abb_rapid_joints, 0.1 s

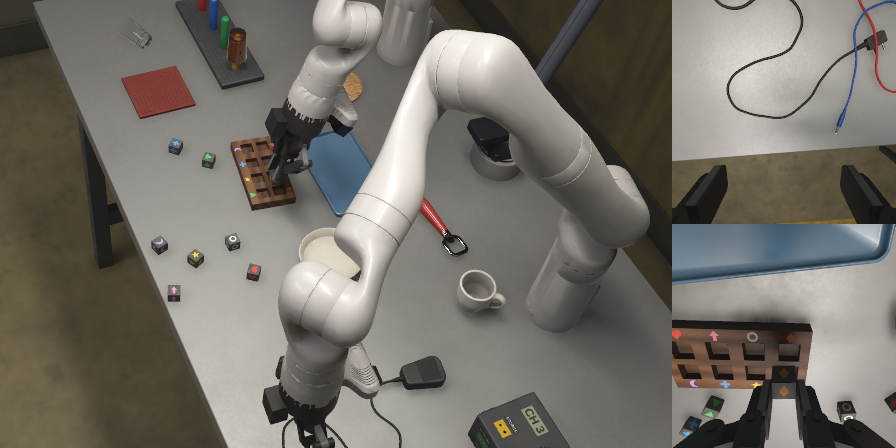R joints 31 36 -22 111 48 33 91, 429 -33 930, 27 0 -96, 2 100 0, 19. L joints 8 44 43 80 -31 68 -141, 583 475 1006, 0 0 -100, 0 100 0, 85. Camera 879 968 2173, -31 -54 -78, -93 36 12
T_ROB_R: MoveAbsJ [30.8,36.1,-21.8,111.0,48.2,33.4,90.9], vmax, fine, tool0;
T_ROB_R: g_MoveTo 18.9;
T_ROB_L: MoveAbsJ [7.5,43.9,42.7,80.1,-30.5,67.7,-141.3], vmax, fine, tool0;
T_ROB_L: g_MoveTo 85.4;

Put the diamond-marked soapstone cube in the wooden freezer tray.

T_ROB_R: MoveAbsJ [33.1,37.0,-20.3,111.2,49.0,32.8,87.2], vmax, fine, tool0;
T_ROB_R: g_MoveTo 9.3;
